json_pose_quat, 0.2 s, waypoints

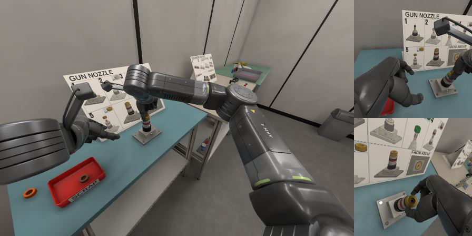R 590 -157 117, 0 0 -100, 88 -47 0, 19, tips 15 23 124, 15 71 126, 7 45 63, -10 42 56, -22 42 51. L 497 -10 157, 30 -60 -74, -89 -45 0, 35, tips 15 -12 124, 15 -81 126, 7 -43 74, -10 -40 66, -22 -40 59. Base. Camera 152 -45 437, 68 -44 -59, -49 -87 8
{"right": {"position": [0.590, -0.157, 0.117], "rotation": [0.001, 0.857, 0.515, -0.003], "gripper": 0.019, "thumb": [0.015, 0.023, 0.124], "index": [0.015, 0.071, 0.126], "middle": [0.007, 0.045, 0.063], "ring": [-0.010, 0.042, 0.056], "little": [-0.022, 0.042, 0.051]}, "left": {"position": [0.497, -0.010, 0.157], "rotation": [0.188, 0.795, -0.489, 0.305], "gripper": 0.035, "thumb": [0.015, -0.012, 0.124], "index": [0.015, -0.081, 0.126], "middle": [0.007, -0.043, 0.074], "ring": [-0.010, -0.040, 0.066], "little": [-0.022, -0.040, 0.059]}, "base": [0.000, 0.000, 0.000]}

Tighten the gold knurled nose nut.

{"right": {"position": [0.589, -0.159, 0.117], "rotation": [0.001, 0.688, 0.725, -0.003], "gripper": 0.022, "thumb": [0.015, 0.022, 0.124], "index": [0.015, 0.072, 0.126], "middle": [0.007, 0.044, 0.068], "ring": [-0.010, 0.041, 0.060], "little": [-0.022, 0.041, 0.052]}, "left": {"position": [0.497, -0.011, 0.157], "rotation": [0.187, 0.795, -0.490, 0.304], "thumb": [0.015, -0.011, 0.124], "middle": [0.007, -0.044, 0.074], "ring": [-0.010, -0.040, 0.065]}, "base": [-0.001, 0.000, 0.000]}
